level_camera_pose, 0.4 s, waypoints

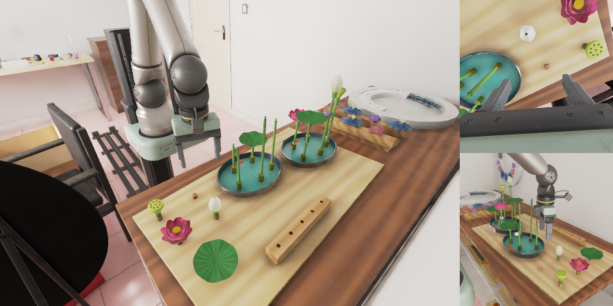R -88 356 494, 1 100 0, -95 1 -30, 84. Camera 532, -1 56 83, 100 3 0
R478589374501600500405501470084

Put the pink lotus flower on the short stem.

R466594346500600500405500470084
